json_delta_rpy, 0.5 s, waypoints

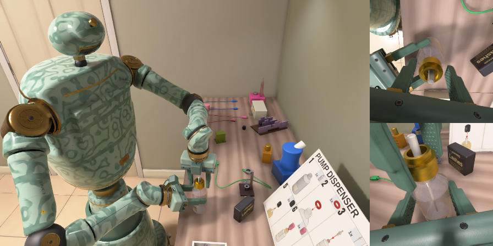R 470 -4 77, 67 65 -37, 70 -72 1, 54. L 472 -1 135, 0 1 -100, 99 15 0, 49. Base. Camera 714 -574 755, -38 77 -52, 91 41 -6

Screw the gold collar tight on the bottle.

{"right": {"position": {"x": 0.1, "y": -0.2, "z": -0.3}, "rotation": {"roll": -0.3, "pitch": 0.1, "yaw": 0.0}, "grip": 0.47}, "left": {"position": {"x": 0.4, "y": 0.2, "z": 0.1}, "rotation": {"roll": -0.2, "pitch": -0.2, "yaw": 60.3}}, "base": {"forward": -0.1, "left": -0.1, "turn_left": 0.0}}
